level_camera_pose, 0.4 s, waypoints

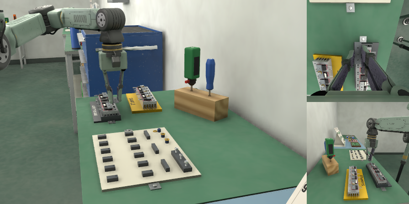R -131 288 979, 0 100 -1, -97 0 -25, 16. Base. Camera 1130, 0 30 95, 100 1 0
R467572495500600499403500475016 B500500500

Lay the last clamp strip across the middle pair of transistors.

R458573515500600500403500475010 B499500500
